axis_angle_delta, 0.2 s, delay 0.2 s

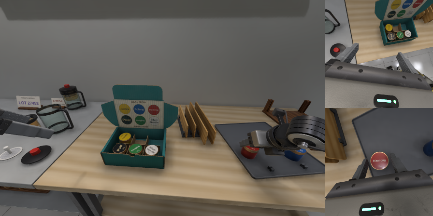R 451 -373 61, 58 -9 -81, -16 -99 0, 63. L 380 294 237, 55 -32 -77, -50 -86 0, 110. Base. Camera 131 -5 417, 87 -5 -49, -5 -100 0

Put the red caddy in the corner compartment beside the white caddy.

right position: 0.0 0.0 1.0; gripper: 4.8
base: 0.0 0.0 0.0
